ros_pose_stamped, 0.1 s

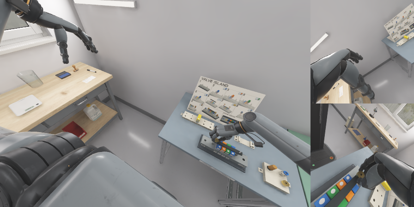R 543 -148 107, 1 -1 -100, -31 95 -1, 17, tips 16 31 123, 25 66 125, 6 63 123, -13 40 59. L 331 509 552, 0 0 -100, -100 0 0, 96, tips 17 13 122, 29 -106 123, 6 -107 125, -18 -107 121. Base. Camera 120 41 721, 58 35 -73, 51 -86 0
right_pose: {position: {x: 0.5434, y: -0.1482, z: 0.1066}, orientation: {x: -0.158, y: 0.987, z: -0.005, w: 0.003}}
right_gripper: {position: 0.0166}
right_thumb: {thumb_x: 0.0158, thumb_y: 0.0312, thumb_z: 0.1230}
right_index: {index_x: 0.0252, index_y: 0.0660, index_z: 0.1245}
right_middle: {middle_x: 0.0056, middle_y: 0.0626, middle_z: 0.1232}
right_ring: {ring_x: -0.0133, ring_y: 0.0405, ring_z: 0.0594}
left_pose: {position: {x: 0.3305, y: 0.5089, z: 0.5524}, orientation: {x: 0.707, y: -0.707, z: 0.000, w: 0.001}}
left_gripper: {position: 0.0960}
left_thumb: {thumb_x: 0.0169, thumb_y: 0.0127, thumb_z: 0.1219}
left_index: {index_x: 0.0291, index_y: -0.1060, index_z: 0.1235}
left_middle: {middle_x: 0.0056, middle_y: -0.1069, middle_z: 0.1246}
left_ring: {ring_x: -0.0180, ring_y: -0.1070, ring_z: 0.1210}
base: {forward: 0.0000, left: 0.0000, turn_left: 0.000}

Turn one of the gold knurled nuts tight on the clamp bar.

right_pose: {position: {x: 0.5404, y: -0.1486, z: 0.1075}, orientation: {x: 0.059, y: 0.998, z: 0.000, w: 0.004}}
right_gripper: {position: 0.0035}
right_thumb: {thumb_x: 0.0148, thumb_y: 0.0312, thumb_z: 0.1230}
right_index: {index_x: 0.0252, index_y: 0.0650, index_z: 0.1245}
right_middle: {middle_x: 0.0056, middle_y: 0.0626, middle_z: 0.1222}
right_ring: {ring_x: -0.0133, ring_y: 0.0404, ring_z: 0.0614}
left_pose: {position: {x: 0.3295, y: 0.5090, z: 0.5527}, orientation: {x: 0.707, y: -0.707, z: 0.000, w: 0.000}}
base: {forward: -0.0001, left: 0.0000, turn_left: 0.000}
